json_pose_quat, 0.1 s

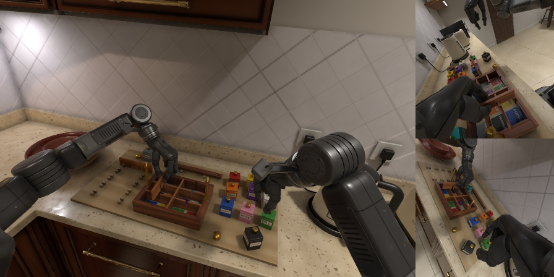R 444 -278 222, 0 1 -100, 86 50 0, 16, tips 15 25 124, 15 68 126, 6 43 75, -10 40 66, -21 39 60. L 558 38 108, -27 -5 -96, -2 100 -5, 3, tips 14 -37 124, 21 -54 125, 4 -54 125, -10 -40 66, -22 -39 60. Base. Camera 46 -227 588, 85 20 -49, 28 -96 8
{"right": {"position": [0.444, -0.278, 0.222], "rotation": [0.004, -0.499, -0.867, -0.002], "gripper": 0.016, "thumb": [0.015, 0.025, 0.124], "index": [0.015, 0.068, 0.126], "middle": [0.006, 0.043, 0.075], "ring": [-0.010, 0.040, 0.066], "little": [-0.021, 0.039, 0.060]}, "left": {"position": [0.558, 0.038, 0.108], "rotation": [0.134, 0.007, -0.991, 0.026], "gripper": 0.003, "thumb": [0.014, -0.037, 0.124], "index": [0.021, -0.054, 0.125], "middle": [0.004, -0.054, 0.125], "ring": [-0.010, -0.040, 0.066], "little": [-0.022, -0.039, 0.060]}, "base": [0.000, 0.000, 0.000]}

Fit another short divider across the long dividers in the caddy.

{"right": {"rotation": [0.004, -0.498, -0.867, -0.002], "gripper": 0.015, "thumb": [0.016, 0.026, 0.124], "index": [0.015, 0.069, 0.125], "ring": [-0.010, 0.041, 0.066], "little": [-0.020, 0.039, 0.059]}, "left": {"position": [0.559, 0.038, 0.108], "rotation": [0.130, 0.003, -0.991, 0.025], "gripper": 0.000, "thumb": [0.014, -0.041, 0.123], "index": [0.021, -0.052, 0.124], "middle": [0.004, -0.052, 0.123], "little": [-0.021, -0.039, 0.060]}}
